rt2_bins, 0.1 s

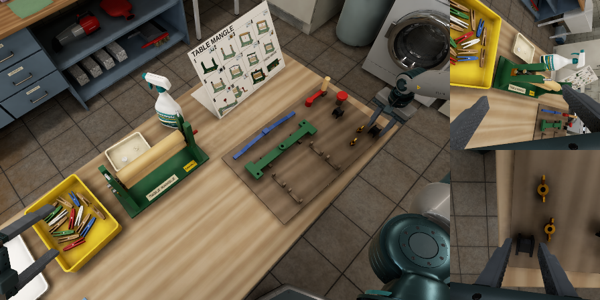R 2 -833 48, 0 0 -100, 82 -57 0, 45. L 797 -76 299, 1 -79 -62, 1 -62 79, 128. Base. Camera 313 -73 994, 20 -45 -87, -94 -34 -4

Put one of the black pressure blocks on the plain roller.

0 128 128 128 128 128 128 244 128 128 128 128 128 128 0 128 128 128
